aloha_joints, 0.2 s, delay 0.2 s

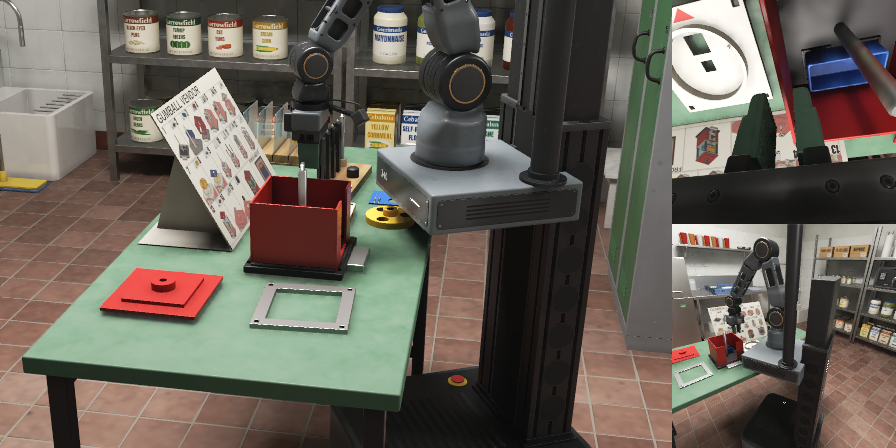R joints -2 8 138 1 34 27, 356 11 173, 0 1 -100, 45 89 1, 18. Torso joints 491. Base. Camera 822 1658 718, -28 -89 -37, -96 29 2
[-0.028, 0.133, 2.415, 0.021, 0.594, 0.478, 0.19, 0.491, 0.000, 0.000, 0.000]

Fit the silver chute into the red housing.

[-0.028, 0.128, 2.420, 0.021, 0.593, 0.477, 0.19, 0.491, -0.015, 0.000, -0.024]
